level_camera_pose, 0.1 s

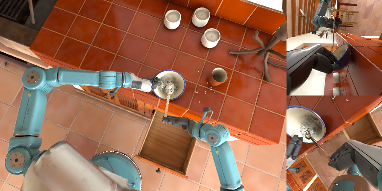R 91 900 138, -97 10 21, 14 97 20, 0, tips 16 37 124, 21 52 126, 4 49 124. L 41 901 313, 54 67 51, -82 26 51, 0, tips 16 -42 123, 23 -55 124, 4 -56 125. Camera 1857, -1 97 26, 100 1 0
R523725285403510521514597520000t500500500i500500500m500500500 L510725328554567551418526551000t500500500i500500500m500500500

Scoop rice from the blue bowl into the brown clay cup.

R524724284403511522516596524000t499517493i499487495m501494497 Lt507472486i497519490m501513493
